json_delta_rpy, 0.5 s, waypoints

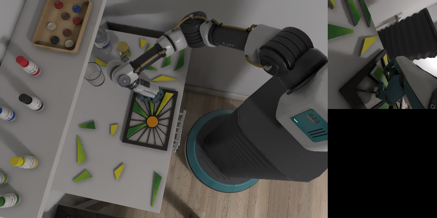R 276 -417 15, 21 38 -90, -82 57 5, 9, tips 17 29 106, 18 63 108, 7 44 66, -10 42 59, -22 41 54. Base. Camera 422 -156 1038, -15 -19 -97, -77 64 -1

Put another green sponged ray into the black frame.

{"arm": {"rotation": {"roll": 0.1, "pitch": 0.0, "yaw": 0.0}, "grip": 0.16, "thumb": {"thumb_x": 0.0, "thumb_y": -4.0, "thumb_z": 0.0}, "index": {"index_x": -0.1, "index_y": 3.4, "index_z": 0.2}, "middle": {"middle_x": 0.0, "middle_y": 0.1, "middle_z": -0.3}, "ring": {"ring_x": -0.2, "ring_y": 0.0, "ring_z": -0.4}, "little": {"little_x": 0.7, "little_y": 0.1, "little_z": -0.8}}, "base": {"forward": -0.9, "left": -0.2, "turn_left": 0.0}}
